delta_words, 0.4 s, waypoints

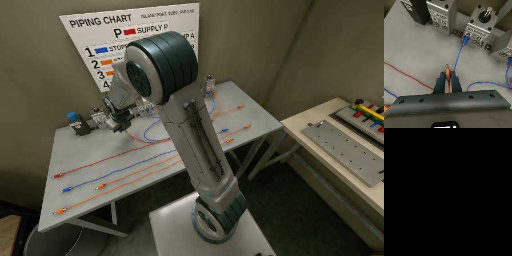R -342 544 465, -35 91 23, 55 0 84, 13. Base. Head -24 49. Camera 638, 0 76 65, 100 0 0

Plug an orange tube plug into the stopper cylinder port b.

R right 7 down 9 away 43 cw 26 close 13 B500500500
